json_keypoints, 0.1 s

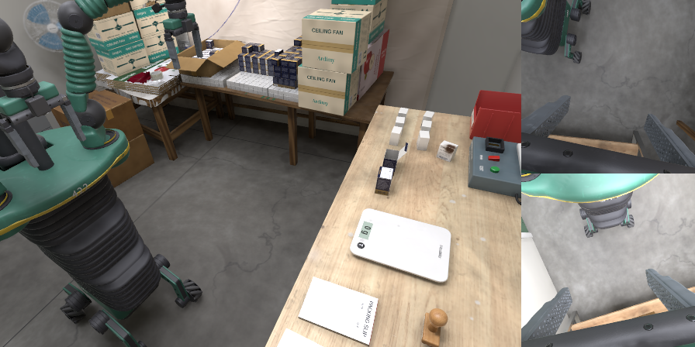R 379 -46 471, 0 0 -100, 0 100 0, 110. L 272 522 479, 0 0 -100, 0 100 0, 110. Base. Camera 1162 -281 852, -48 62 -62, 83 55 -9
{"right": {"points": [379.2, -46.0, 591.0, 379.0, -110.9, 470.9, 379.0, 19.1, 471.1]}, "left": {"points": [272.6, 522.0, 598.8, 272.4, 587.1, 478.8, 272.4, 457.1, 478.7]}, "base": [0.0, 0.0, 0.000]}

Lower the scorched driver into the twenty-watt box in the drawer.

{"right": {"points": [379.0, -45.1, 591.2, 378.8, -110.2, 471.3, 378.8, 19.8, 471.2]}, "left": {"points": [272.3, 522.9, 598.6, 272.2, 587.8, 478.5, 272.2, 457.8, 478.7]}, "base": [-3.7, 30.9, -0.043]}
